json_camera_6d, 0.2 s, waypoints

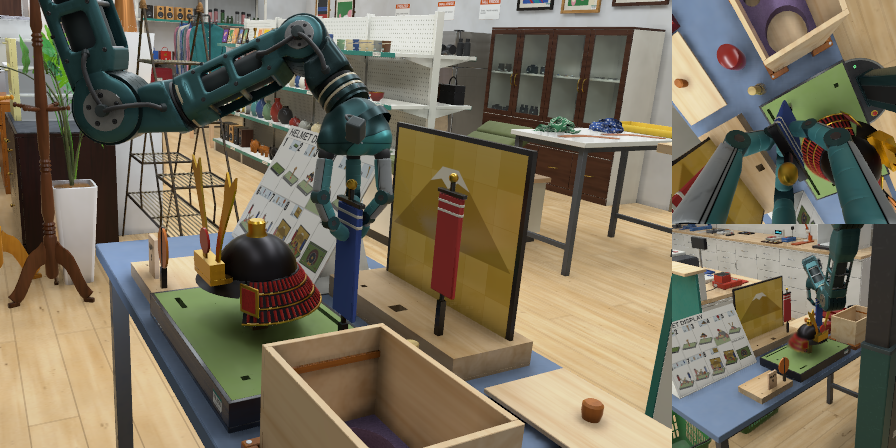R 22 6 826, 0 99 10, -86 -5 50, 2, tips 0 -6 151, 13 8 152, -6 3 151. Base. Camera 1208, 5 -96 -26
{"arm": {"position": [0.022, 0.006, 0.826], "rotation": [-0.506, 0.087, -0.858, -0.862, -0.053, 0.504], "gripper": 0.002, "thumb": [0.000, -0.006, 0.151], "index": [0.013, 0.008, 0.152], "middle": [-0.006, 0.003, 0.151]}, "base": [0.000, 0.000, 0.000]}

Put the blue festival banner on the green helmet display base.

{"arm": {"position": [0.022, 0.006, 0.827], "rotation": [-0.506, 0.088, -0.858, -0.862, -0.052, 0.504], "gripper": 0.000, "thumb": [0.000, -0.006, 0.151], "index": [0.013, 0.008, 0.152], "middle": [-0.006, 0.003, 0.151]}, "base": [0.000, 0.000, 0.000]}
